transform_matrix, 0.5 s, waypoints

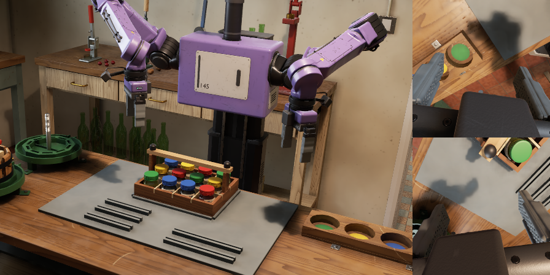R 444 -160 236, 0 1 -100, 72 69 1, 94. L 466 350 242, 0 0 -100, -74 -68 0, 94. Base. Camera 1813 606 789, -87 -34 -36, -38 92 6
right matrix: -0.693 0.721 0.001 0.444 0.721 0.693 0.006 -0.160 0.004 0.005 -1.000 0.236; gripper: 0.094
left matrix: 0.677 -0.736 0.003 0.466 -0.736 -0.677 -0.001 0.350 0.002 -0.002 -1.000 0.242; gripper: 0.094
base: 0.000 0.000 0.000

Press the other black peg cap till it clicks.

right matrix: -0.693 0.721 -0.003 0.444 0.721 0.693 -0.002 -0.201 0.001 -0.004 -1.000 0.241
left matrix: 0.677 -0.736 0.003 0.467 -0.736 -0.677 0.000 0.350 0.002 -0.002 -1.000 0.242
